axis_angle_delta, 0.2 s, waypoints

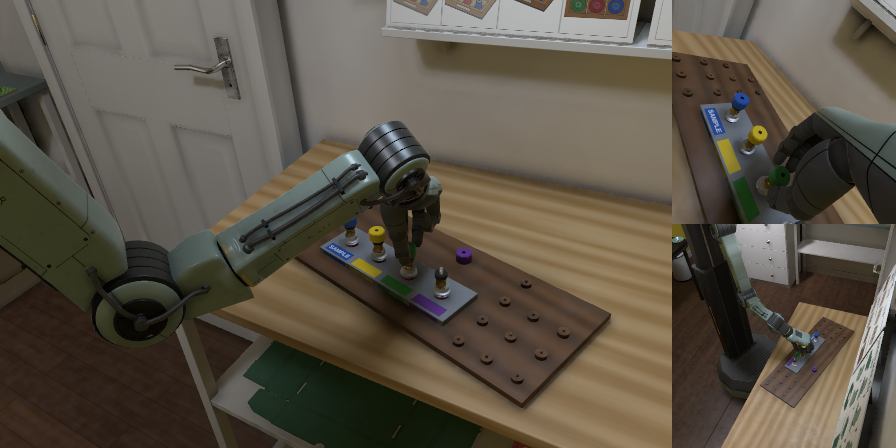R 628 -39 890, 1 -1 -100, 79 62 0, 29, tips 19 32 148, 31 80 150, 8 81 149, -13 48 79. Base. Camera 142 -632 1473, 43 70 -57, 80 -58 -12

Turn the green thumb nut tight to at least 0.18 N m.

position: 0.0 -0.1 0.0; rotation: 0.01 0.03 1.00 20.0; gripper: 2.9; thumb: 0.0 0.0 0.0; index: 0.0 0.0 0.0; middle: 0.0 0.0 0.0; ring: 0.0 0.0 0.0
base: 0.0 0.0 0.0
